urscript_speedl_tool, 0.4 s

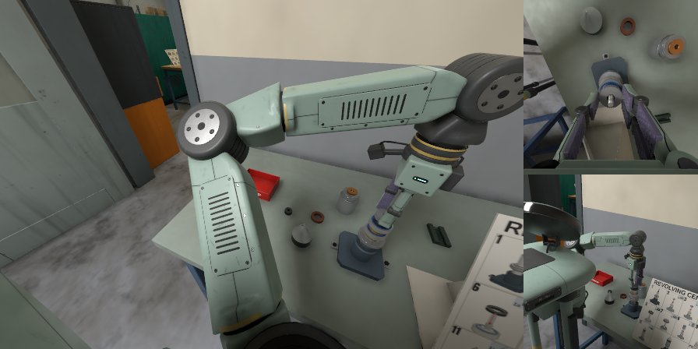R 272 296 242, 0 100 0, 60 0 80, 37. Base. Camera 481, 0 62 78, 100 0 0

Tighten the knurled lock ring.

speedl(in_tool([0.002, 0.001, 0.000, -0.01, 0.00, 2.07]), a=5)
rq_move(201)
set_base([0.000, 0.000, 0.000])
